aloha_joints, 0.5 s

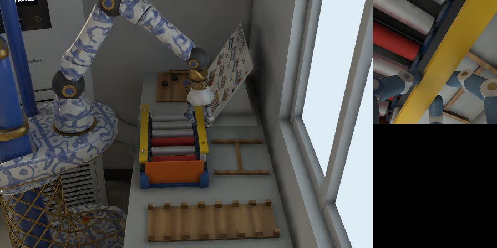R joints 16 26 -27 103 18 50 -24, 440 -277 129, 9 -2 -100, 88 -46 9, 30, tips 0 -26 147, 17 12 146, -19 12 145. Torso joints 492. Base. Camera -302 -1437 1071, 41 71 -57, 87 -50 0
[0.280, 0.451, -0.466, 1.806, 0.313, 0.865, -0.418, 0.21, 0.000, -0.026, 0.147, 0.017, 0.012, 0.146, -0.019, 0.012, 0.145, 0.492, 0.000, 0.000, 0.000]

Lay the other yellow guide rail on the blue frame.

[0.289, 0.472, -0.459, 1.806, 0.323, 0.853, -0.426, 0.11, 0.000, -0.020, 0.145, 0.014, 0.008, 0.144, -0.016, 0.009, 0.144, 0.492, 0.000, 0.000, 0.000]
